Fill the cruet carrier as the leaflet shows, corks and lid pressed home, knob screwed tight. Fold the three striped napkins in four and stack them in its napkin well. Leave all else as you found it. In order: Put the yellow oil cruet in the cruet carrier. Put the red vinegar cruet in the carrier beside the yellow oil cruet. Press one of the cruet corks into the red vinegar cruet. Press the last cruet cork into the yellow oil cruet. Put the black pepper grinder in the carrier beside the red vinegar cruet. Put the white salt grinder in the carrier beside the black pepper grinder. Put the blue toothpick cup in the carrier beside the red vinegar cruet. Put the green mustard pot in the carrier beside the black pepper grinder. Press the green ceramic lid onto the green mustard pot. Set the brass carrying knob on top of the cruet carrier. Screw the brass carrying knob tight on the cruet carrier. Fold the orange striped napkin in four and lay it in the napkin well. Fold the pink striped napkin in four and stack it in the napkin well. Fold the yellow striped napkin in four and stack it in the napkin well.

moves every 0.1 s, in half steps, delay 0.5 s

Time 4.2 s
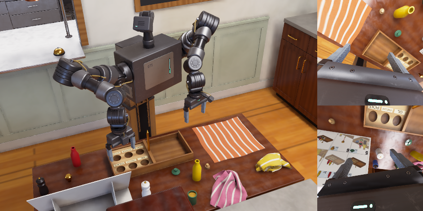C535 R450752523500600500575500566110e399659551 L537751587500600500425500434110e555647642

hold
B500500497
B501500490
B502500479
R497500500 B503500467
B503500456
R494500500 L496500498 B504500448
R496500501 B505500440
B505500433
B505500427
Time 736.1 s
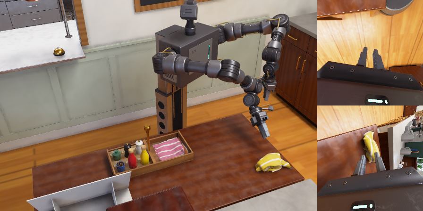C535 R635789583528554421518416449026e582706618 L653782669500600500498500600018e674683718

R507508481499500498500e491518487
R502504490e494512492
Re497502497
hold
hold
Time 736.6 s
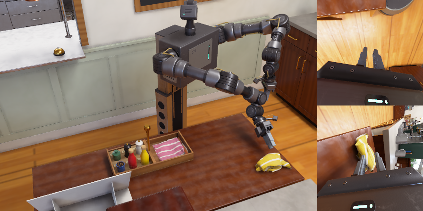C535 R639794571529547417516412455026e579717613 L653782669500600500498500600018e674683719

hold
hold
R502502499
R502504496e495512494
R504506492e492516491
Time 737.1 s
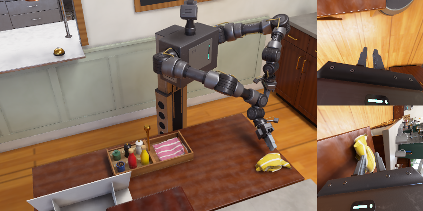C535 R640794570529547417516412456026e578718612 L653782669500600500498500600018e674683719

R502508487e492516491
R505508485e492514491
R505510485e494514492
R507508484e492514491
R505508485e492514491
R505506485e492512491
R505504485e494510492
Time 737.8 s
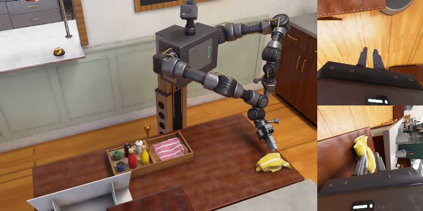C535 R641796568529547417516412456026e577721610 L653782669500600500498500600018e674683719

R504504486e492510491
Re494508492
R500502497
hold
hold
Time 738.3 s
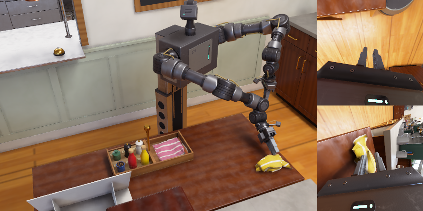C535 R642798564529547417516412455026e575724608 L653782669500600500498500600018e674683719

R500498500
R502498499503500500500
R503496497507500502500
R503496497511500504500
R505496496512500505500
R505496496514500504500
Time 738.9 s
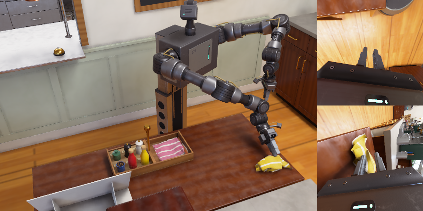C535 R643798563529547417516412456026e575725607 L653782669500600500498500600018e674683719

R505496493514500504500
R505498493514500504500
R503500495511500504500
R502500499507500505500
hold
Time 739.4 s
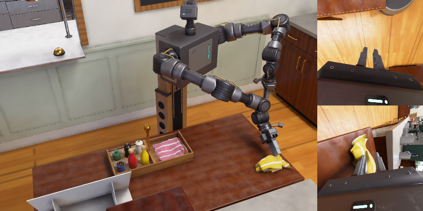C535 R643797562528555421518416448026e574723606 L653782669500600500498500600018e674683719

R500500500501500502500
hold
hold
R502500499
R502502496
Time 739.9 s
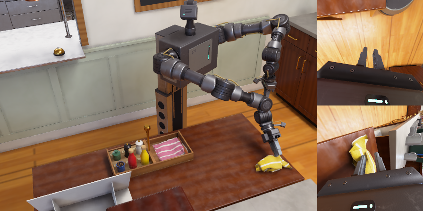C535 R644797561526561425521421442026e574721605 L653782669500600500498500600018e674683719

R503506495
R504508492
R504508489499500498500
R505508488
R504506486496500498500
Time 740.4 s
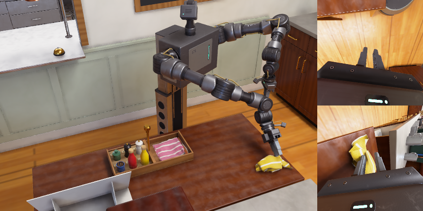C535 R644797561526562426521421442026e574721605 L653782669500600500498500600018e674683719

R505504488496500498500
R504502489496500498500
R504502492
hold
hold
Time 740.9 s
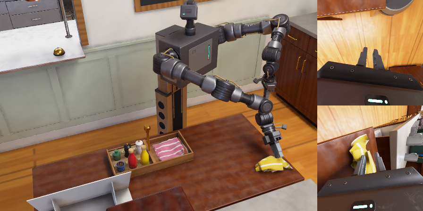C535 R645799558526561425520420443026e574724607 L653782669500600500498500600018e674683719

hold
R498496501
R498494501501500502500
R500488500505500503500
R500486500511500504500
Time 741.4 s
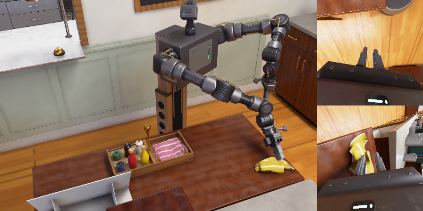C535 R646800556527559424519419444026e575725607 L653782669500600500498500600018e674683719

R502482499514500504500
R500484497515500505500
R500488497512500505500
R499492498510500502500
R500496500506500500500
hold
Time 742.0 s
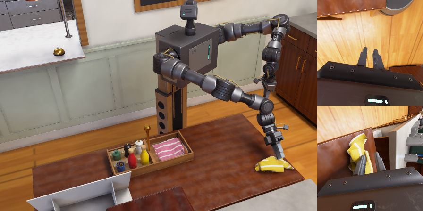C535 R646797557526564427521423440026e574722606 L653782669500600500498500600018e674683719

hold
hold
R499500498 B500500501
R496500498 L500500503 B500500503
R493500495500502500500 L502500506500498500500 B500500506
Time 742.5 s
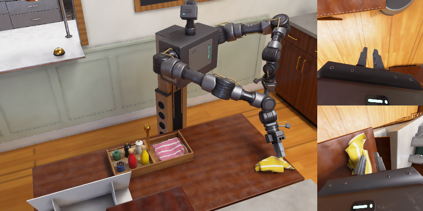C535 R646795556524569432523428434026e574720605 L653782669500600500498500600018e674683719

R489498493 L503500510 B500500509
R487498490500502500500 L505500512500498500500 B500500512
R481498487500504500500 L503500513500498500500 B500500514
R474500482 L503498513500496500500 B500500516
R468500478500506500500 L502498512 B500500518
R463500471500506500500 L503500510500498500500 B500500520
R460500468500508500500 L502500509500498500500 B500500522
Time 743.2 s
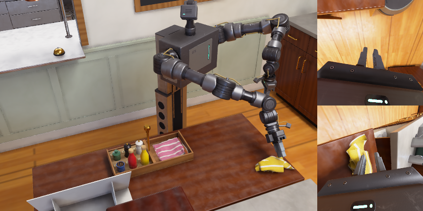C535 R648795557525569432523428435026e576719604 L654782672500600500495500600018e674684723

R456500467500508500500 L502500509 B500500523
R452500465500510500500 L501500507 B500500524
R447500459500510500500 L500500506 B500500524
R445500457500510500500 L500500503 B500500524
R444500456500510500500 B500500523
